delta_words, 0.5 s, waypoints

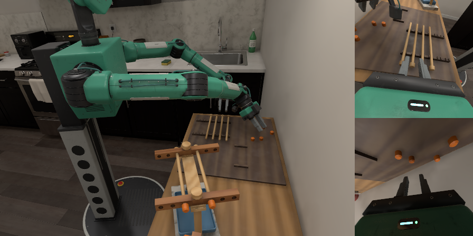R 369 599 878, 50 72 -48, 70 0 72, 30. L 224 616 1115, -21 53 -82, -97 -1 24, 26. Base. Camera 1504, -4 51 86, 100 8 0

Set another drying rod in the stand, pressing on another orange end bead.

R right 3 down 2 away 3 tipnear 1 ccw 1 tipright 1 L near 1 tipaway 0 B500500500
